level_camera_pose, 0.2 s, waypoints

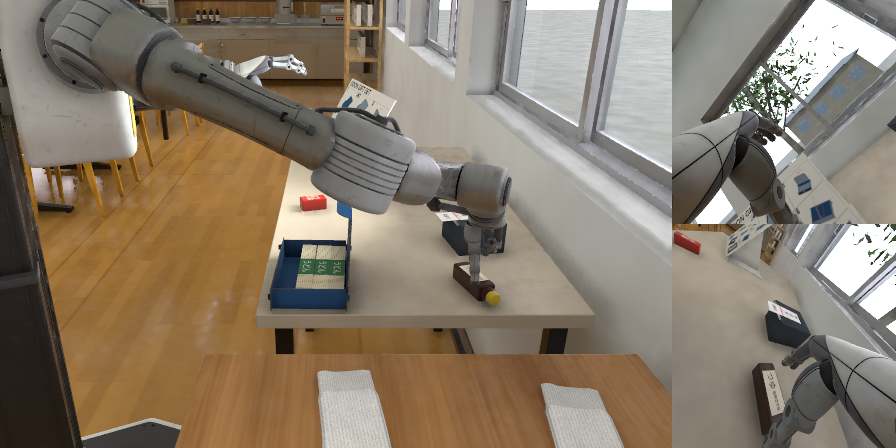R 279 509 1023, 3 100 5, 37 -6 93, 104, tips 9 -10 133, 25 107 136, 7 113 135, -11 43 71. L -132 271 1584, 74 64 20, -66 75 3, 104, tips 8 17 129, 24 -120 130, 7 -120 131, -11 -121 127. Base. Camera 573, 0 39 92, 100 0 0
R570627506503600505537494593104t500500500i500500500m500500500r500500500 L467568646574564520434575503104t500500500i500500500m500500500r500500500 B500500500

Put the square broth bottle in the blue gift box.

R570628505501600505509495599104i500504499 L467568646574565520433575503104t500501500i501500500r500499499
